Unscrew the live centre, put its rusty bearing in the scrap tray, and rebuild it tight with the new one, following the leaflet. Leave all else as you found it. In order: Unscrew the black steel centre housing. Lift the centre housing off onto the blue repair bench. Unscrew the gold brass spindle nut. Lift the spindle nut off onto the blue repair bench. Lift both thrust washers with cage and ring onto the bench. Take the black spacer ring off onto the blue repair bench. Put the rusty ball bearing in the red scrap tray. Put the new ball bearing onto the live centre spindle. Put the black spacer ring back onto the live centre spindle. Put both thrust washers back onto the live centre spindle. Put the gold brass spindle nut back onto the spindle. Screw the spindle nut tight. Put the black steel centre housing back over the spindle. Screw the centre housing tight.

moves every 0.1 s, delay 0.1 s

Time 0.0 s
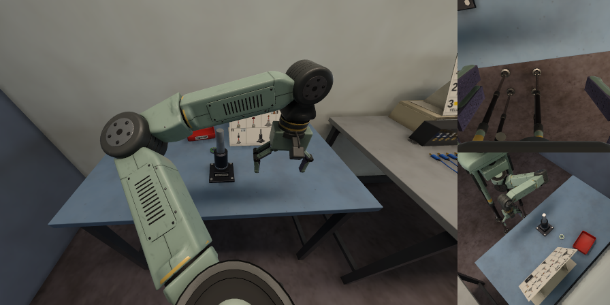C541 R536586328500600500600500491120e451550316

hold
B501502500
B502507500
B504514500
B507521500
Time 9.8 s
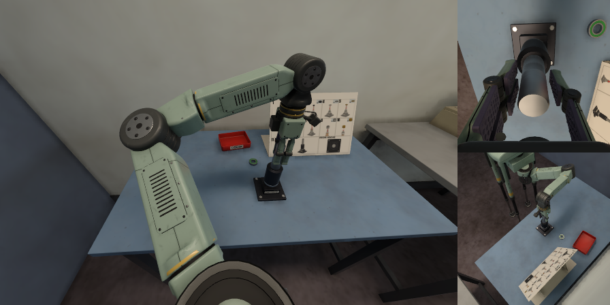C541 R540585344500600500510500599041e457550321

R500503500500561500500e499499499
R500503500500561500500e498498498
R500503500500561500500e499499499
R500503499500560500500e499503501
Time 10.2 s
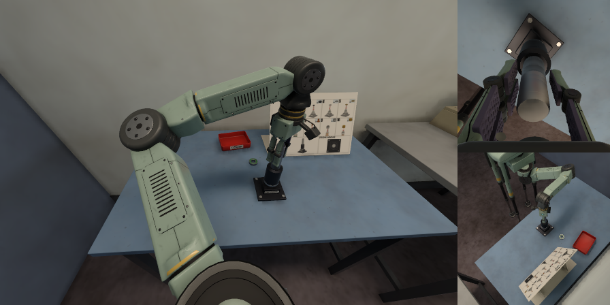C541 R540587344500600500577500564041e457550320

R500503499500555500460e500506502
R500502500500535500500
R500500500500510500500e500498499
R500500500500479500500
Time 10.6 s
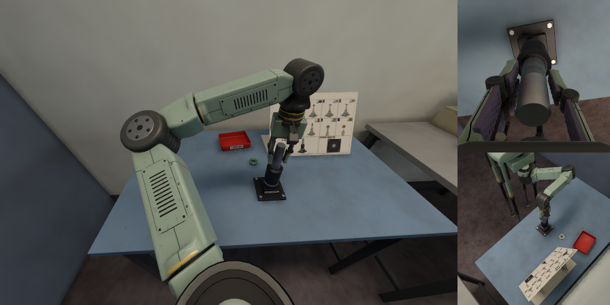C541 R540588344500600500599500484034e457552321

R500500500500453500500
R500500500500441500500
R500500500500439500500e499482491
R500500500500440500500e500489494
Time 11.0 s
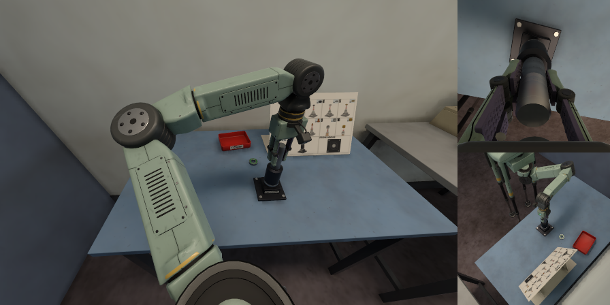C541 R540588344500600500592500538031e456545317

R500500500500441500500e500498499
R500500500500441500500e500502501
R500500500500440500500e500499500
R500500500500439500500e500500500
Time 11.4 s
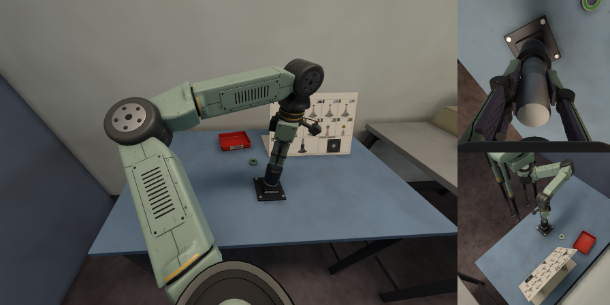C541 R540588344500600500529500596030e456543316

R499500500500440500500e499500499
R499500500500439500500e499501500
R499500500500440500500e499501500
R500500499500439500500e500499499
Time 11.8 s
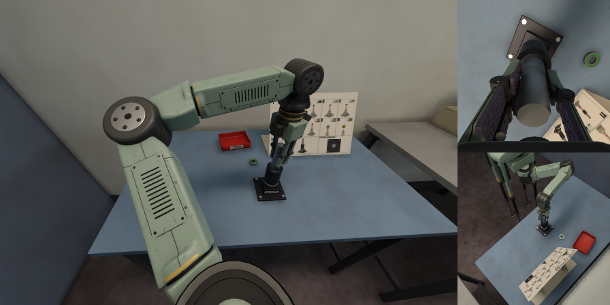C541 R540588344500600500443500582030e456543316

R500500499500439500500e500501500
R500500499500439500500e499500500
R500500499500439500500e499498499
R500500499500439500500e500502501
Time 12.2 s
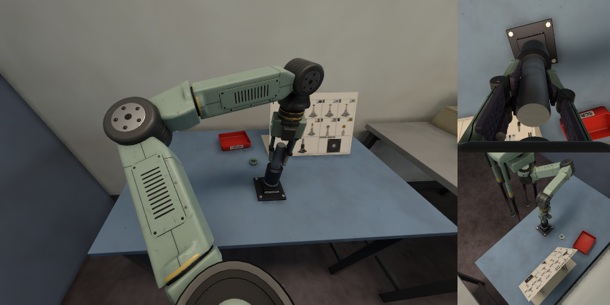C541 R540588344500600500400500507030e456543316

R500500499500440500500e500500500
R500500499500440500500e500498499
R500500499500439500500e500499499
R500500499500440500500e500496497
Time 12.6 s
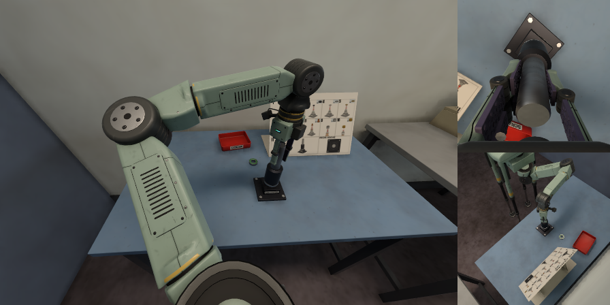C541 R540588344500600500432500426030e456542316

R500500499500443500510
R500500500500465500500
R500499500500486500500
hold
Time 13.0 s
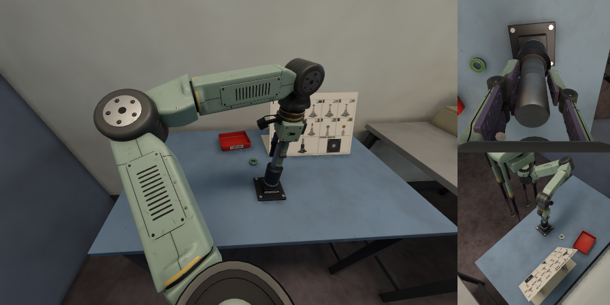C541 R540588344500600500497500400035e456538313

hold
R500500500
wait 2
R500500500500525500500e499514509
R500500500500550500500
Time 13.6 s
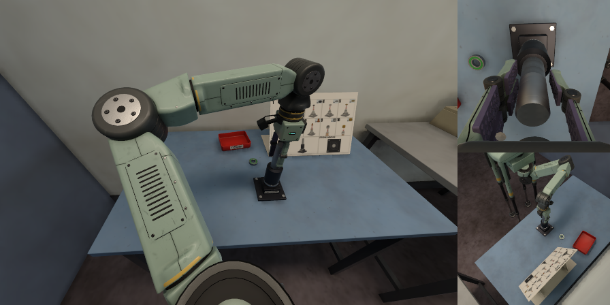C541 R540587344500600500502500400040e456538313

R500501501500560500500
R500501500500561500500
R500500500500559500500
R500500500500560500500e502512506
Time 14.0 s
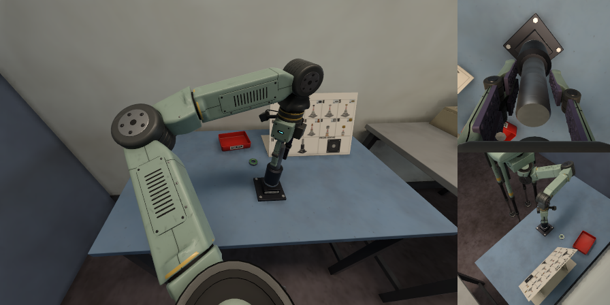C541 R540588344500600500429500429040e456548319

R500500500500561500500e501502501
R500500500500561500500e501500500
R500500500501560500500e500498499
R500500501500560500500e500502501
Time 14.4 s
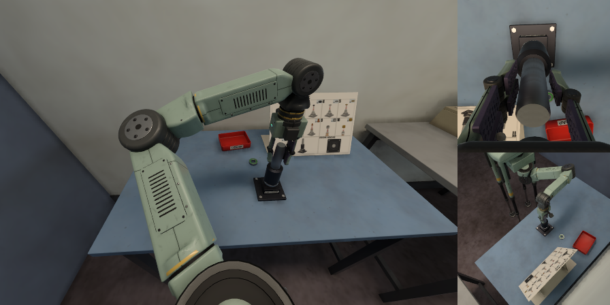C541 R540588344500600500401500511040e456551321

R500500500500561500500e500499500
R500500500500561500500e500500500
R500500500500560500500e500500500
R501500500500560500500e500500500
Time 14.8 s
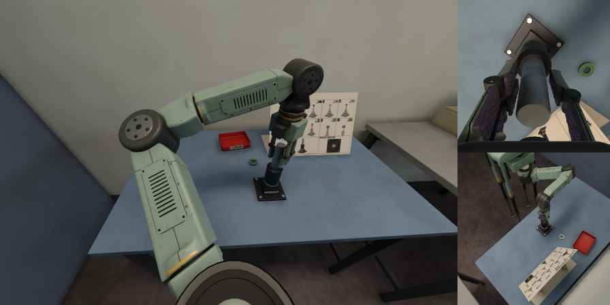C541 R540588344500600500446500584040e456551320

R500500500500560500500e499501500
R500500500500560500500e500497499
R500500500500560500500e500500500
R500500500500560500500e501499500
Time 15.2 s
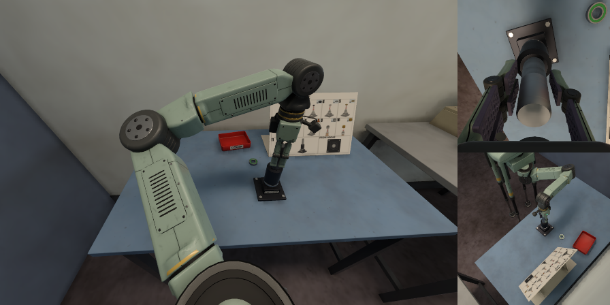C541 R540588344500600500532500595040e457551320

R501500500500559500500e501499500
R500500500500560500500e500500500
R500500500500559500500e499499499
R500500500500555500460e500500500
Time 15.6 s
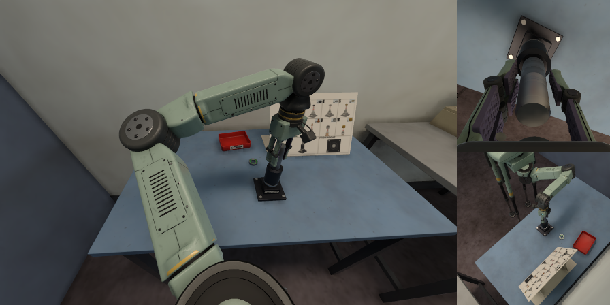C541 R540588344500600500594500535040e457551321

R500500499500535500500
R500500500500510500500
R500500500500478500500
R500500501500453500500
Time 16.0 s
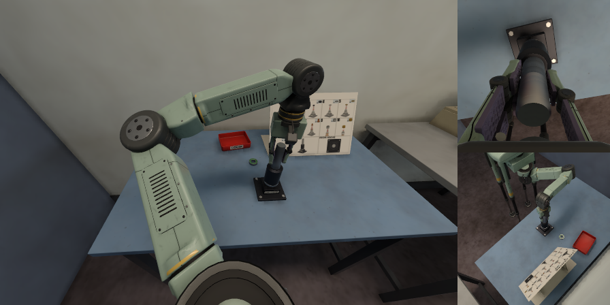C541 R540588344500600500598500483031e457552321

R500500501500441500500
R500500501500439500500e499482490
R500500500500439500500e500487493
R500500500500440500500e500497498
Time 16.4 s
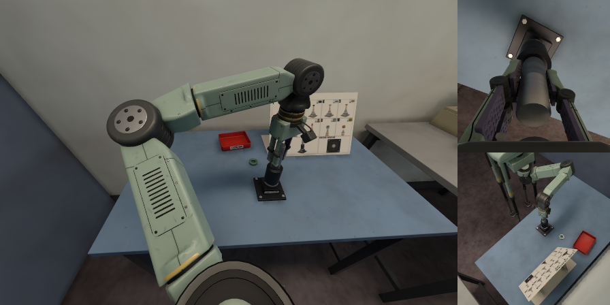C541 R540588344500600500582500557030e456544317

R500500500500440500500e500501501
R499500500500440500500e500500500
R499500500500440500500e500500500
R499500500500439500500e500500500
